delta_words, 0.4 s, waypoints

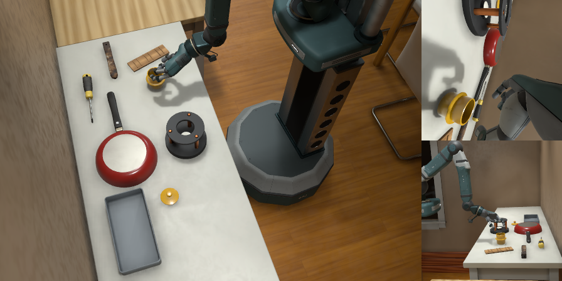R -162 1186 970, -73 59 36, -45 -1 -89, 42, tips 15 8 119, 15 86 120, 6 44 74. Base. Camera 1293, 1 87 50, 100 -2 0

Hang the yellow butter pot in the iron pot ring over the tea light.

R left 17 down 57 away 15 tipaway 1 cw 2 tipleft 1 open 1t500500500i500500500m500500499 B500500500
